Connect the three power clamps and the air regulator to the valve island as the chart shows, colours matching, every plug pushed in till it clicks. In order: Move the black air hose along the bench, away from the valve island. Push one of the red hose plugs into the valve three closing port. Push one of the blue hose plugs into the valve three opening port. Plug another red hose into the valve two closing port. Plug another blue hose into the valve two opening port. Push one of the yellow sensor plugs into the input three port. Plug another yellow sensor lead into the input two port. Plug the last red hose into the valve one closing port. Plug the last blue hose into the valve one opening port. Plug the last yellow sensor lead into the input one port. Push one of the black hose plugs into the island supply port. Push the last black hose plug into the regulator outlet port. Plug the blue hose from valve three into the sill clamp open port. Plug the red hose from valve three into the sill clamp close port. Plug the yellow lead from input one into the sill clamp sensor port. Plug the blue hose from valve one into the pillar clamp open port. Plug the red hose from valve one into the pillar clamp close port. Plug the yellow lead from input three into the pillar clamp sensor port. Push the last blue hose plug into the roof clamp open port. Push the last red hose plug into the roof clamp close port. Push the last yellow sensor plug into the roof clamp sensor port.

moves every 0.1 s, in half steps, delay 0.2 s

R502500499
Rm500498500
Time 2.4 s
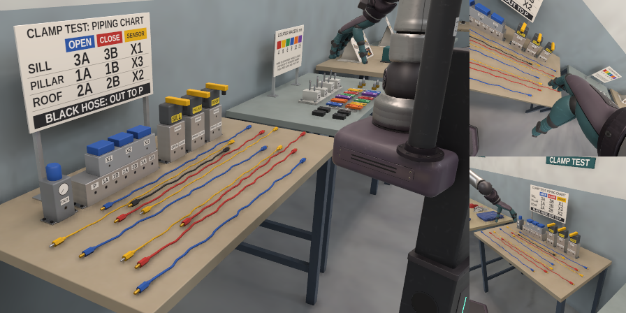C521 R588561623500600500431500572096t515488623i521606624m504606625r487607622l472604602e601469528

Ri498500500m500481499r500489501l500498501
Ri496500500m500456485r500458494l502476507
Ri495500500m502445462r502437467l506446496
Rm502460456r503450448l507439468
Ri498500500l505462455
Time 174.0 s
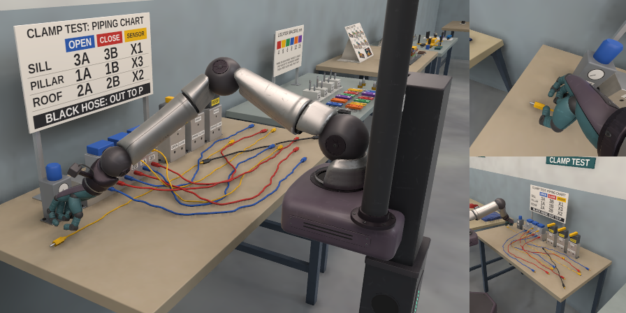C521 R389658520479591463414501551012t517528606i517566607m506543574r490540566l479539559e493563557

R496536489503496501500
R496540489
R497538490
R501530493500498500500
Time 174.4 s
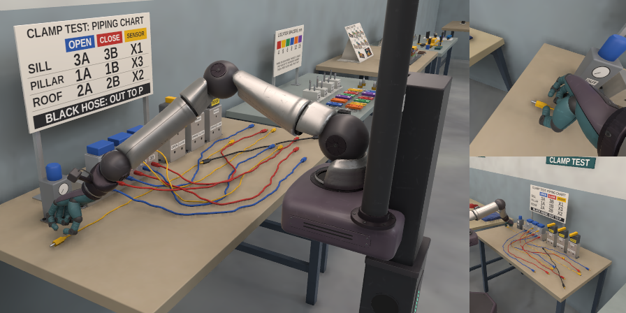C521 R389661519479591464414500551012t517528606i517566607m506543574r490540566l479539559e492566556

R500520496
R503512496
hold
hold
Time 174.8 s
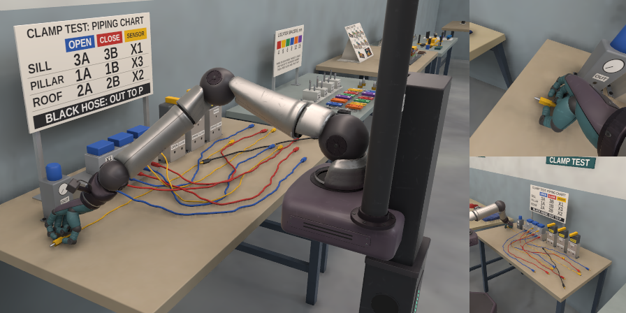C521 R388667517479591464413500549012t517528606i517566607m506543574r490540566l479539559e490570555

Rt500499501
hold
Ri500500501m500501501
Rt500504501i500496501
hold
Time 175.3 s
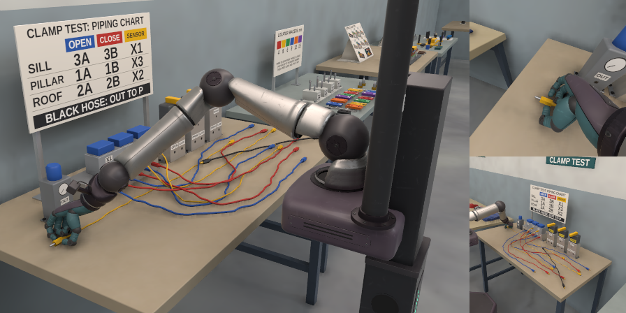C521 R388667517479591464413500549011t517528606i517566607m506543574r490540566l479539559e490570554

Ri500495500
Rt500502500i501495500
R503502501t500502500i501495500
Rt500498500i501497500
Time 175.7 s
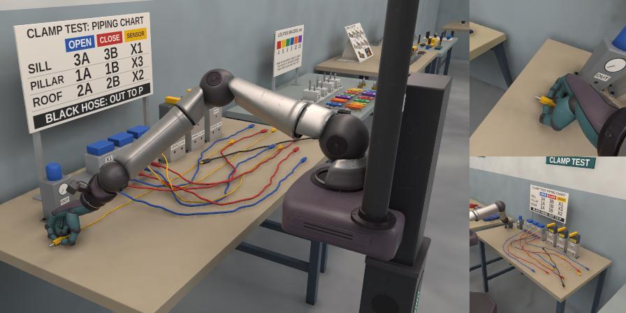C521 R388667517479591464413500549007t518531606i518563608m506544575r490540566l479539559e490570554

Rt500505497i501494496m500500498r500500499l500501499
Rt501513493i502488492m500500497r500500497l500500498
Rt502519490i503484489m500500497l501500497
Rt502517491i503485491m500500497r500500497l501501497
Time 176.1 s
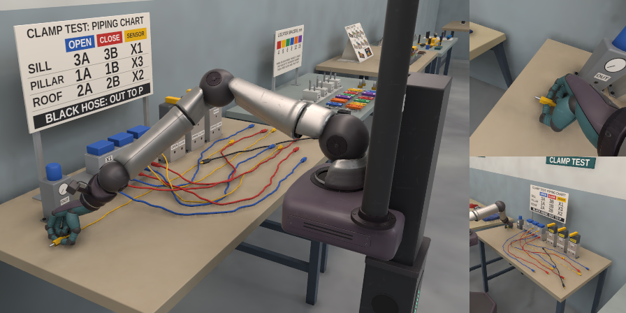C521 R388667517479591464413500549006t518531606i519559608m506544575r490540566l479539559e490570554

Rt502518491i503484492m500500497r500500497l501501497
Rm500500497
Rm500500497r500500497l500500498
Rt502518490m500500497l500500498
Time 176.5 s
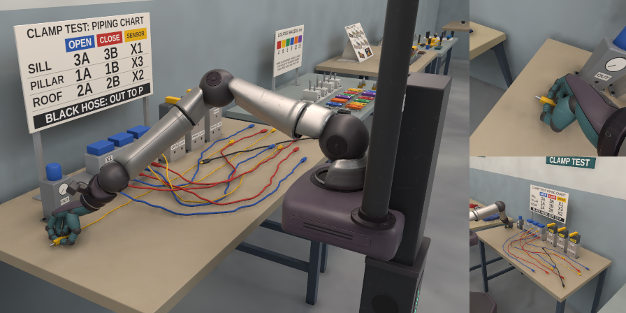C521 R388667517479591464413500549002t518534605i519557606m506544570r491540562l479540556e490570554

Rm500500497r499501497l500500498
hold
R503498501t502517490m500500497l500501499
R503492501
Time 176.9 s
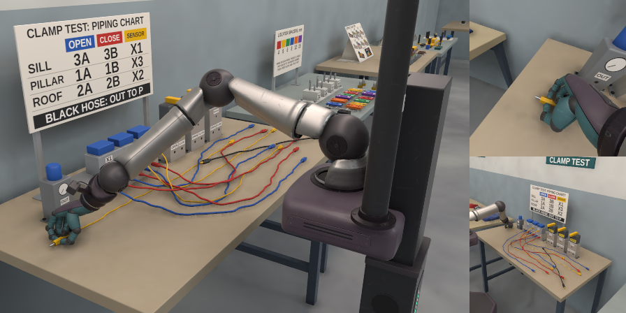C521 R388667517479591464413500549002t518534606i519557607m506544566r490541558l479540553e490570554

R503480501498500501500t502516491i503485492m500501498r500501499l500501499
R504458503497502502500t501515492i502487493l500501499
R506438503495506503500t501510495i502491496m500501499r500501499e517466514
R514430508493516504500t501506497i501494498r500501499l500501499
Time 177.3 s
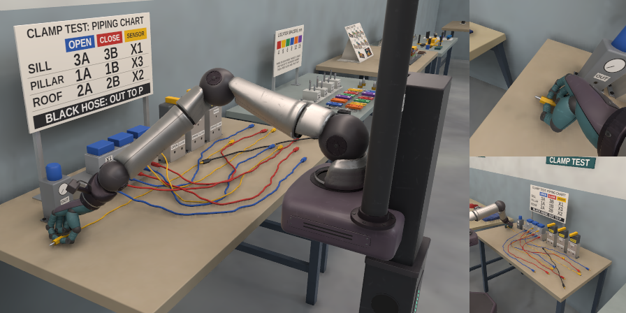C521 R388667517479591464413500549002t518534606i519557607m506545563r490541557l478541552e490570554

R522432515493528504500
R530444520493538504500t501507496r500501499
R532454524494544506500
R533460525494546506500
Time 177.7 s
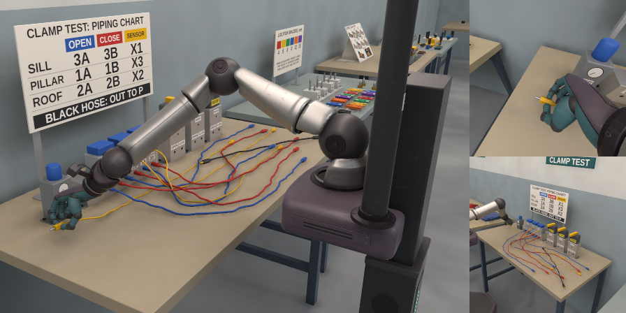C521 R389657518475589462417500556003t518534607i519558608m506546562r490542556l478542551e493563557

R534464527493546504500t501509495i501492496
R534466524493546504500t501507496i501494497
R534466524493546504500i501493496
R534466524493546504500t502510495i502492496e510480497
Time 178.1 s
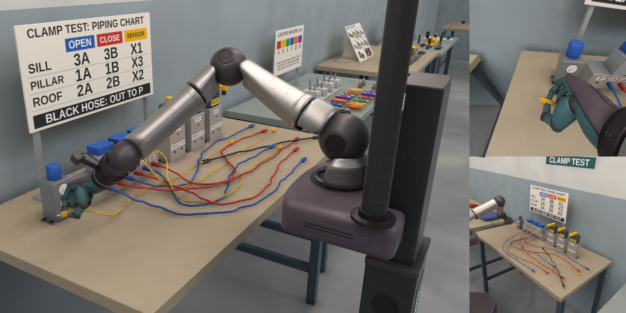C521 R394649523462587467436501577003t517534606i518558608m506546562r490543555l478542550e497557558

R534466524493546504500t502508495e507482496
R533466525493548504500t502510494
R534468524492548502500t502511493i501490495
R535470529494546501500t501513493i501489494
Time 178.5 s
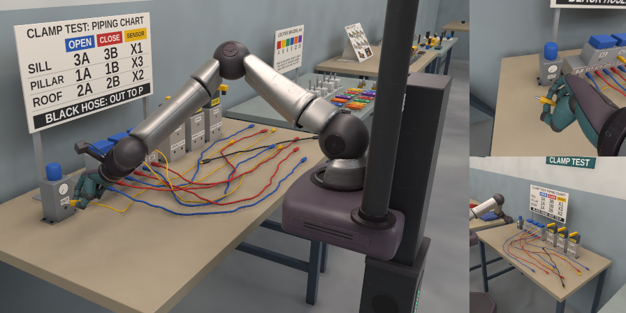C521 R398644527454585474455503589003t518534606i519558607m506546562r490543555l478542550e498553557

R536472539494546501500t502514492i502487493
R539478556495546498500t502516491i503486492
R539482574495548496500
R542490591496548493500t502512493i502490495
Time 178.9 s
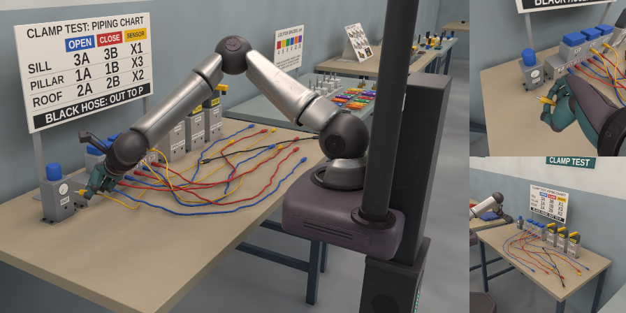C521 R404639533446583485484507598002t518534606i518557607m506546562r490543555l478542550e500549556

R543494602495546491500t501507496i501494498
R546496610497546490500t501506496i501495498e520502528
R545496612497546490500e519506530
R543498613497546490500i501494497
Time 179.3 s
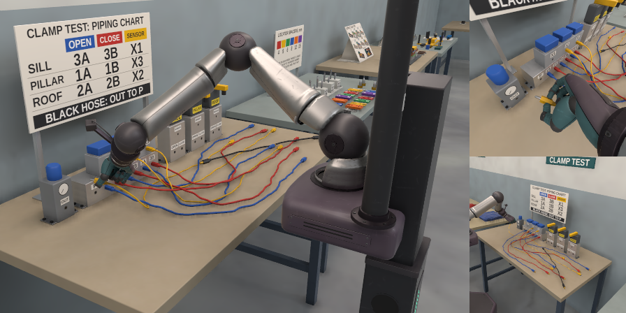C521 R410638545447584496507509599003t518534606i518558607m506546562r490543555l478542550e502547558

R539502611496544489500
R527512609495538487500
R513520601494530485500
R500526585493522488500
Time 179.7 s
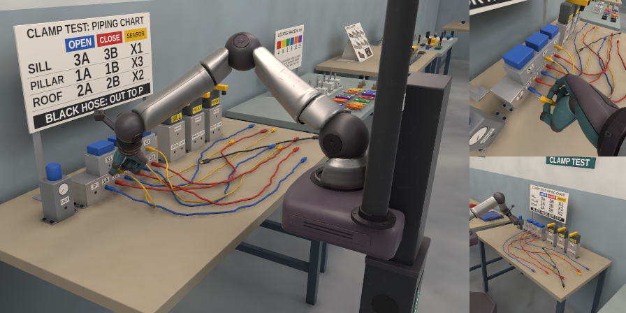C521 R417638567453588509536510593003t518534606i518559608m506546562r490543555l478542550e506548563

R492528567493514488500
R490522547
R492516530499504494500
hold
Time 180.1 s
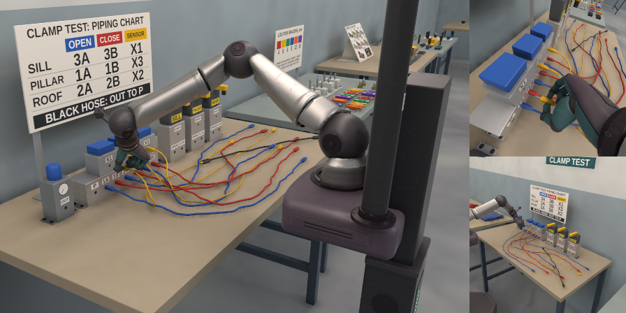C521 R417642580461592510548510587003t518534606i518559608m506546562r490543555l478542550e504554566

hold
R501500502500500500500
hold
hold
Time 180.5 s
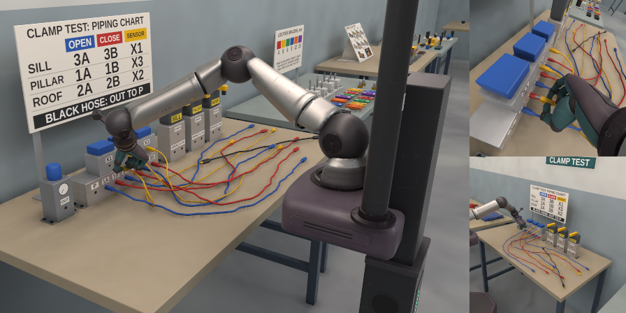C521 R416644583463592511549510587003t518534606i518559608m506546562r490543555l478542550e503557566

R503498501
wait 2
R498498501
R495498503499498503500
R489498504500496504500
R484496509501496506500
R483496510
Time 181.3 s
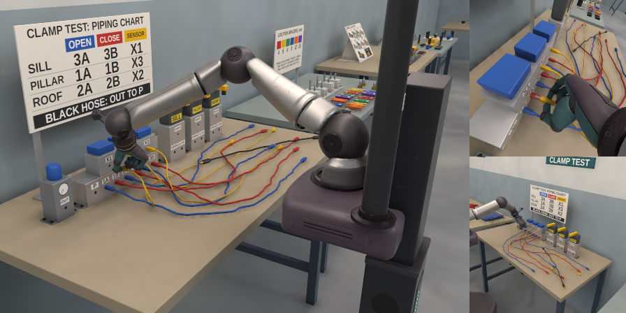C521 R416644583463592510549510587003t518534606i518559608m506546562r490543555l478542550e503557566

R483498510
R486498508
R488498507
R492498507
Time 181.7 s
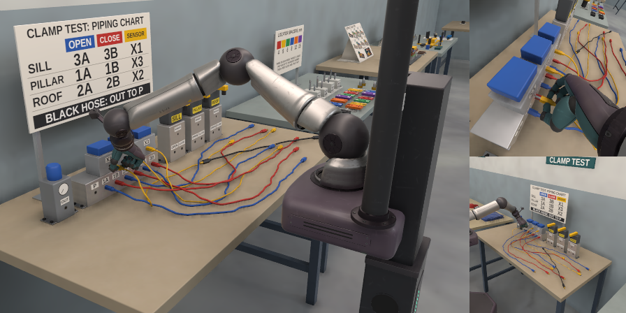C521 R413644585460591510547511588003t518534606i518559608m506546562r490543555l478542550e502558566

R494498506
R494498506
R496498505
R496498505i502492496
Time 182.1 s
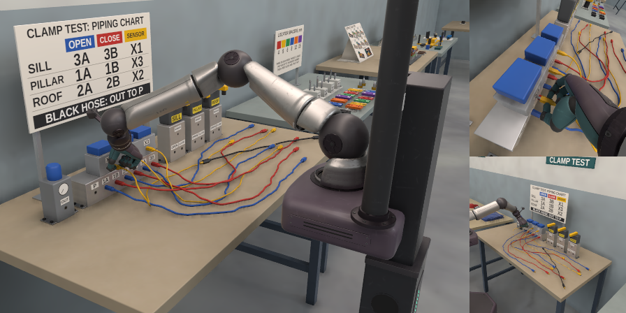C521 R410644586460591510547511588003t518534605i518559608m506546562r490543555l478542550e501560565

Rt501508496i502490495
Rt501510495i502489494
Rt502512494i502488493
Rt502513493i502487493
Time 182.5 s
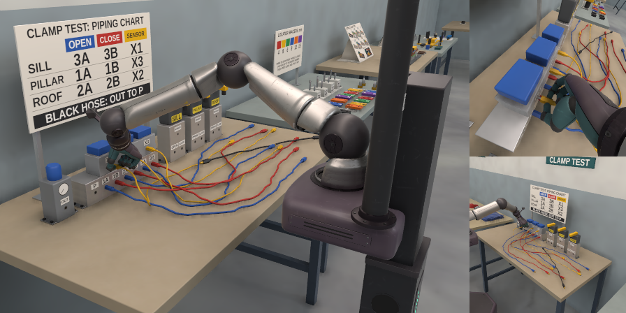C521 R410644586460591510547511588003t518534605i519558607m506546562r490543555l478542550e500560565

Rt503515492i503485492
hold
R498496497i497484490
Ri501485491
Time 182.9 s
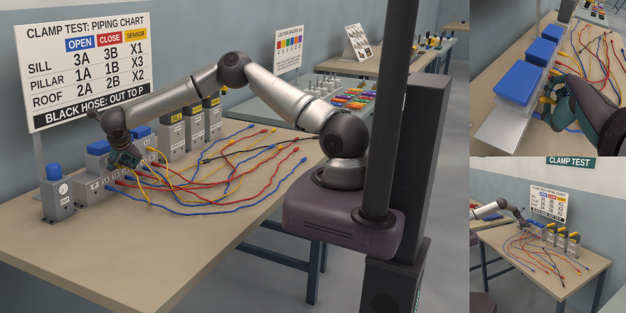C521 R410644587460591510547511588002t517535605i522558608m506546562r490543555l478542550e501560565

Rt503511495i501489494
Rt502506497i500493496
Ri501494497
Rt502507496i501493496
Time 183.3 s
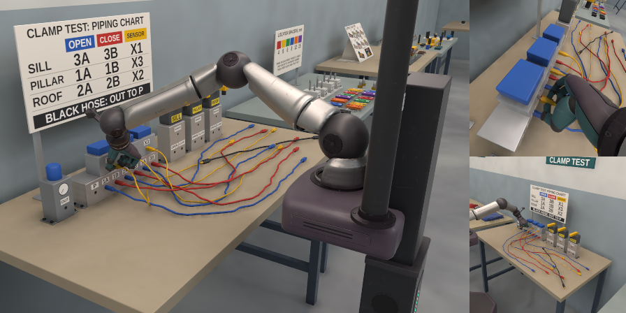C521 R409644586460591510547511588002t518534606i518558608m506546562r490543555l478542550e500560565

R500498500t502508496i502491495
R497498502502500499500t502509496
R493498504505500497500
R490498503508500498500t502510495i502490494
R487498505511500496500t503512494i502487493
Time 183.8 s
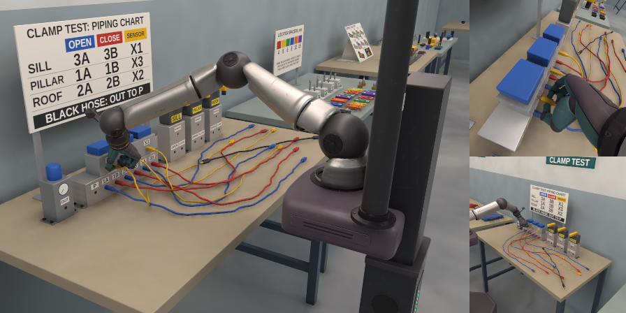C521 R409644586460591510547511588002t518534605i519558608m506546562r490543555l478542550e500560565

R487496505513500495500t504514492i503485491
R485494506515500494500t504516491i502483489
R484492504516498496500t505518490i502481487
R486494503516500496500t506520489i505480486
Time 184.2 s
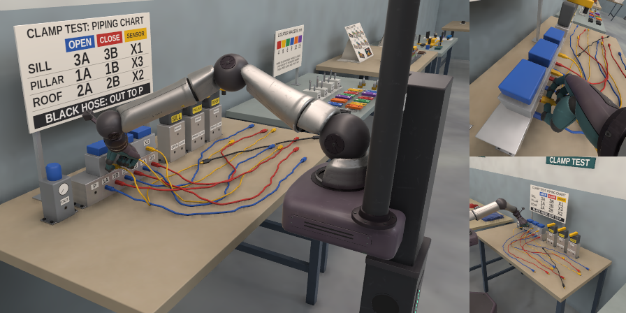C521 R409644587462592514547506588002t517535605i521558608m506546562r490543555l478542550e498562563

R486494503516498496500t504519489i505479486
R484496504513500495500
R484498504511498496500
R486498503508498498500
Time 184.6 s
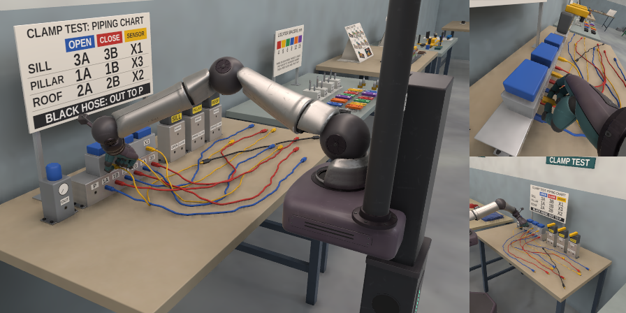C521 R408644587466591523548496588001t516536604i518558607m506546562r490543555l478542550e495564559

hold
hold
hold
hold
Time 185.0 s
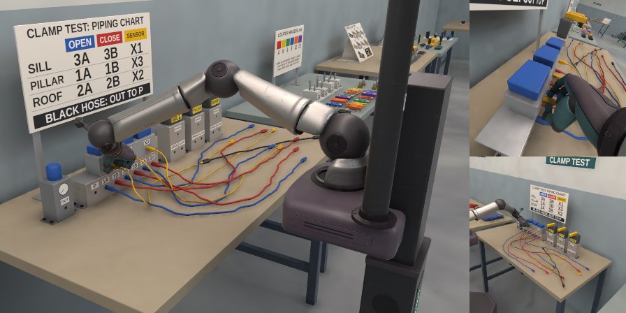C521 R407644588467590528547490588001t515536604i518559608m506546562r490543555l478542550e493565557

hold
hold
R496496500t503514493i503484490
Rt501504498i501495498
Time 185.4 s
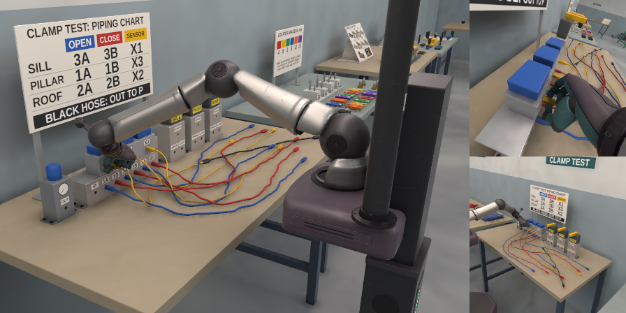C521 R407644588467590528547490588001t515536604i518559608m506546562r490543555l478542550e493565557

R498498501t500499500i500501500
R501498502t500496501i499503500
Rt500494501i499505500m500500501r500500501
Rt501493502i499504499m500499505r500500503l500499501
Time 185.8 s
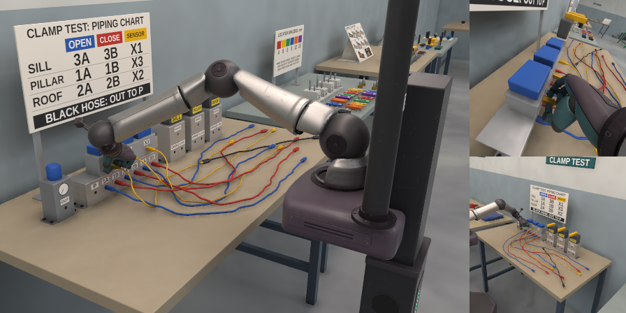C521 R407644588467590528547490588003t515535604i518561608m506546562r490543555l478542550e493565557

Rt502496501m500498507r500497505l500499504
Rt502499501i500501500m500498507r500498506l501497506
Rm500500506r500499503l501499504
Rm500500505r500500502
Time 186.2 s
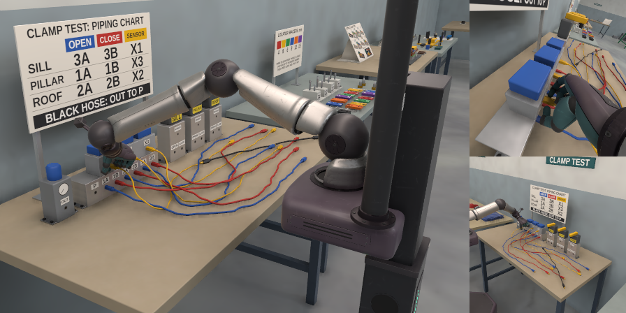C521 R407644588467590528547490588011t516528606i517565607m506544568r490541559l478541553e493564557

R503498501498502501500m500500503r500500502l500500502
Rm500500503
Rm500501504r500500502
R503500501500500500500r500500502l500500502
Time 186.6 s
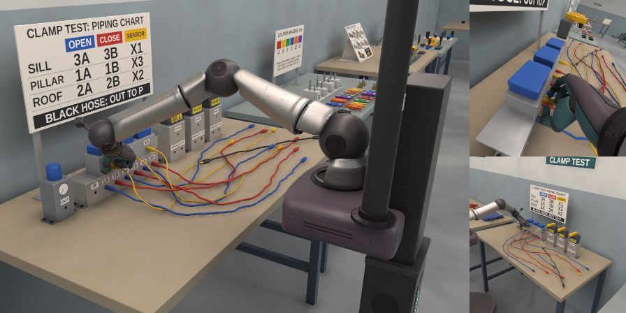C521 R407644588467590527547490588010t517529606i517565608m506543572r490540563l478540557e493564557

R504496500t501499500i500501500r500500502
R506490499m499501503r500500502
R516478491t500499500l501499501
R530462481
R554450470500498500500m500500499
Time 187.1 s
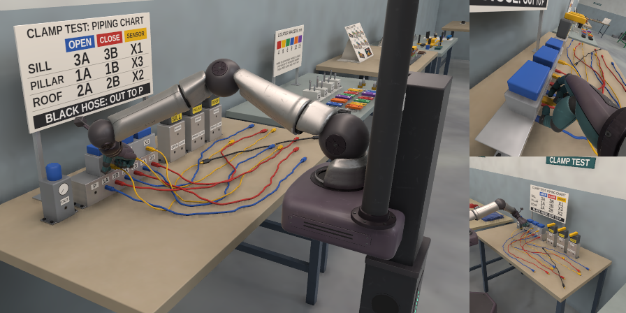C521 R407643588467590528547490588012t518528606i518566608m506544575r490540566l478540559e493564557

R578446463500496500500
R593454482500488500500m500499498
R599470520500476500500
R595488559500464500500e604434559
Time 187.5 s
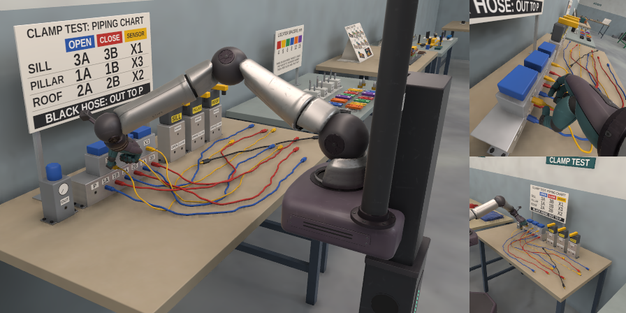C521 R412638584467590527547491588012t517528606i518567608m506544576r490540566l479539560e498555559

R587502586500458500500e610448564
R580508597500454500500e610460562
R576510602500454500500
R574510603502452499500
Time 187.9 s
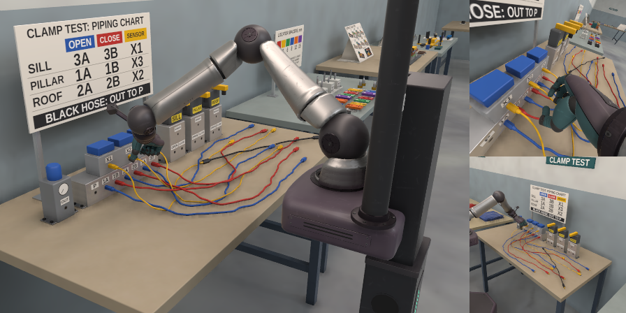C521 R427633588463590523534490593012t517528606i518567608m506543574r490540566l479539560e514543567

R572510604502452499500
R572512604500452500500
R572512604500452500500e603498541
R572512604500454500500e600508540
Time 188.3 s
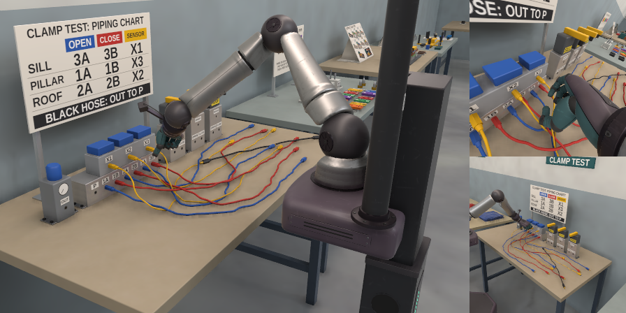C521 R440636606458590512505489599012t517528606i518567608m506543574r490540566l479539560e532537575

R572510604501454502500e591514536
R570510605501454502500e581518530
R570510605501452502500
R570510605501452502500
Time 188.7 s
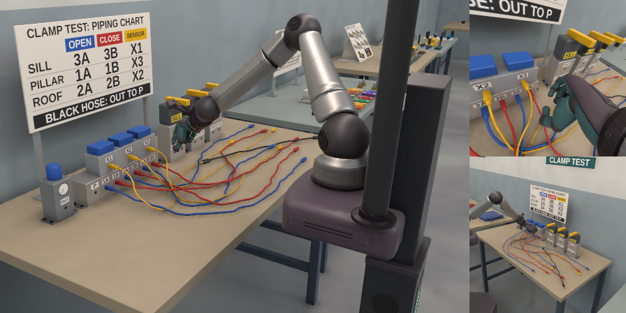C521 R451638623457590500479490597012t517528606i518567608m506543574r490540566l479539560e548538582

R570510605501452502500
R569518603503456501500
R569530599503460501500
R563548588500468500500
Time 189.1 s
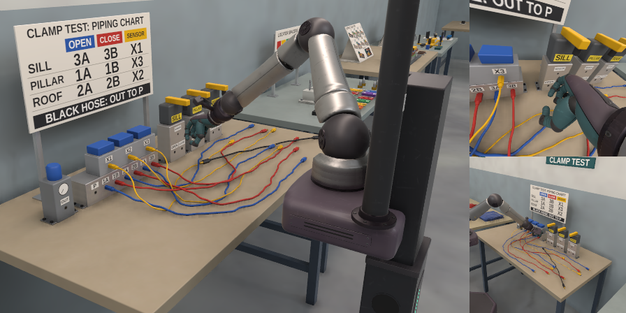C521 R461640638458590490457489589012t517528606i518567608m506543574r490540566l479539560e556540585

R554562575500478500500
R541568557500488500500
R530564541
R520550528
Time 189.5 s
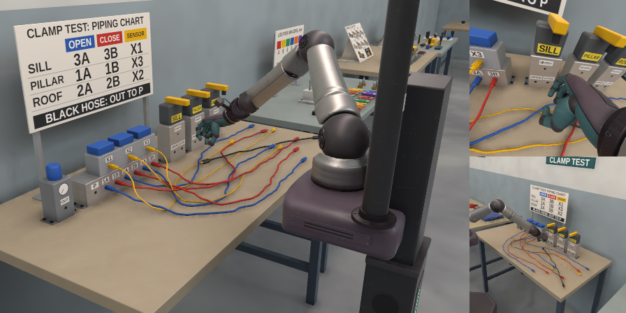C521 R473647655461590481437489577012t517528606i518567608m506543574r490540566l479539560e557551591

R514536517
R508520509
R505508504
hold
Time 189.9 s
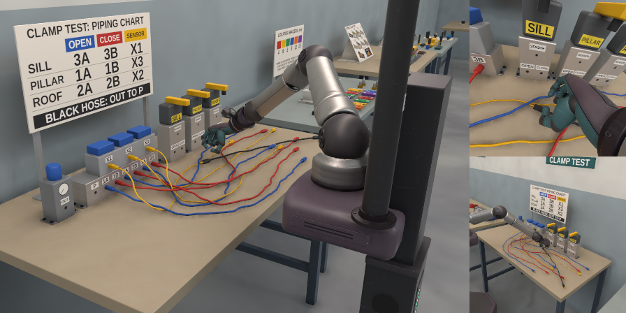C521 R477655661461590480435489575012t517528606i518567608m506543574r490540566l479539560e558560595

hold
hold
R501498497
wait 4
R500498496
R499498494
hold
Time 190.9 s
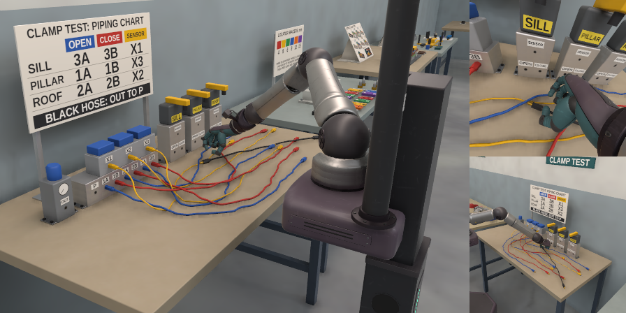C521 R478657662461590481435489576012t517528606i518567608m506543574r490540566l479539560e559562596

hold
hold
R501500497499500498500
R503504496496500497500
R506512494493502495500
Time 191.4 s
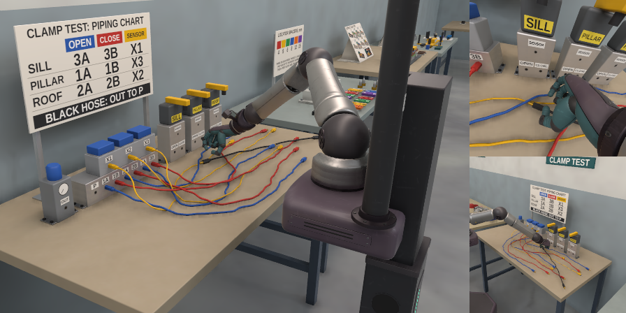C521 R478657662461590481435489576012t517528606i518567608m506543574r490540566l479539560e559561596

R510520494488504491500
R510526494488504491500
R509530495488504491500
R506530494
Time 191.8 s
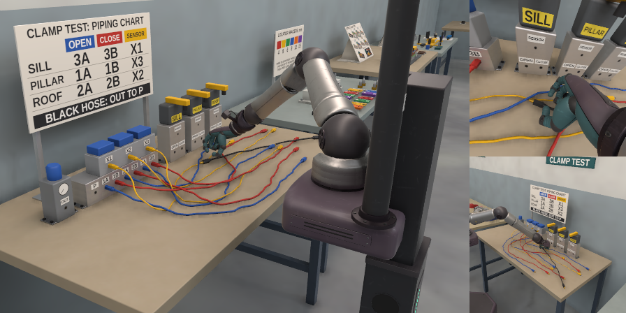C521 R479660661464590477436494577012t517528606i518567608m506543574r490540566l479539560e556561595

R503526496
R501522497
R501518497
R505510493
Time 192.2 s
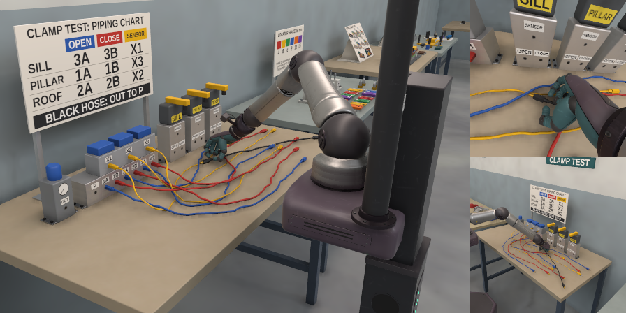C521 R480665661467590473437500578012t517528606i518567608m506543574r490540566l479539560e552564596

R510502485
R518500479
R519498473
R517486477
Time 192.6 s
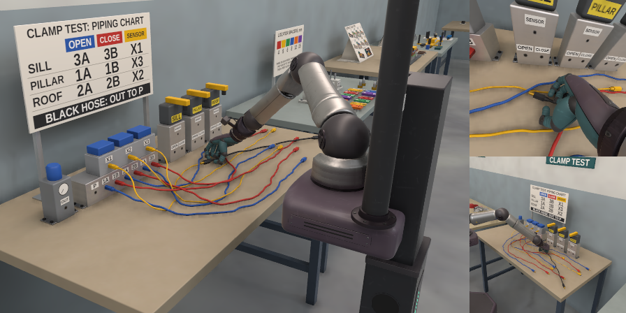C521 R480667659467590473437500578012t517528606i518567608m506543574r490540566l479539560e553565596

R511472482500502500500
R501462490500508500500
R495460496500516500500
R492466498500524500500
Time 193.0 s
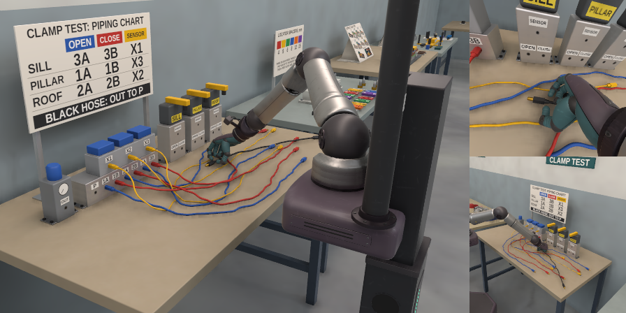C521 R483664656467590474437500578012t517528606i518567608m506543574r490540566l479539560e557561596

R491472500500528500500
R493478499500528500500
R493484499500526500500
R495488498500518500500
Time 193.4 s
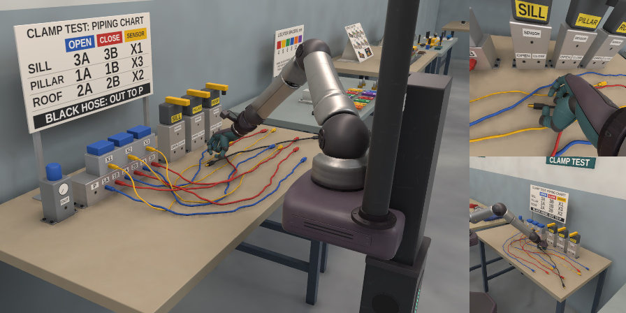C521 R481659657463590478448500586012t517528606i518567608m506543574r490540566l479539560e556555593

R496492497500512500500
hold
hold
hold
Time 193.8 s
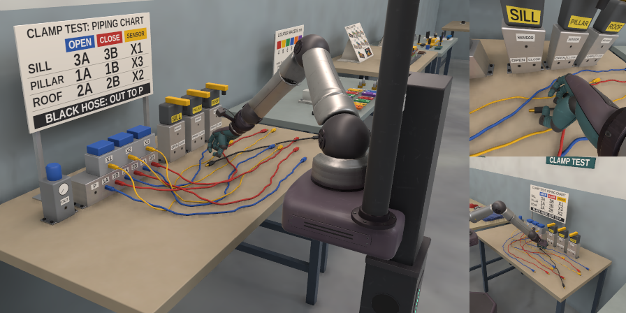C521 R480658657461590482457500590012t517528606i518567608m506543574r490540566l479539560e554552591

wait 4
R501498497500498500500t500502499i500498499
R500500496500494500500t501506498i501494498m500500498r500500498l500501498
R500504496500488500500t500503499i500497499m500501500r500500499l500500499
R500510496500480500500t501506498i501494498m500501498r500500498l500500498
R500514496502470499500t500498501i500501501m500500502r500500501l500500501
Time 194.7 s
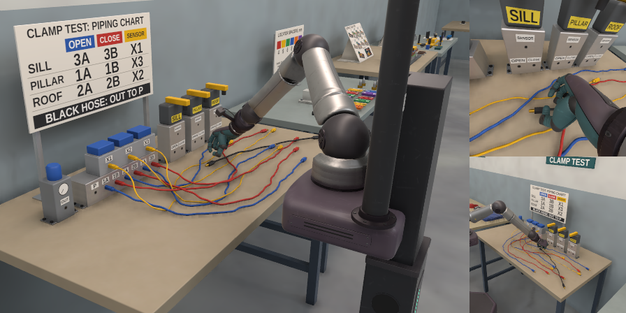C521 R480658657461590482457500590009t517530606i518565607m506543573r490540566l479539559e554552591

R500516496502464499500l500500501
R501518493500460500500
R501518493500460500500
R501518493500464500500
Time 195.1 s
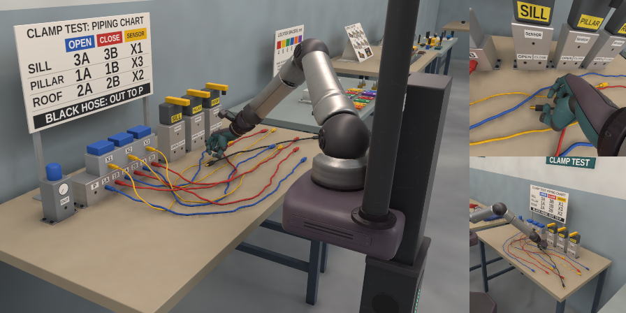C521 R480660656465591477444500583007t518531606i518563607m506543574r490540566l479539559e555556593

R499518494500470500500e487534510
R498522492500480500500
R495528491
R495528491500496500500
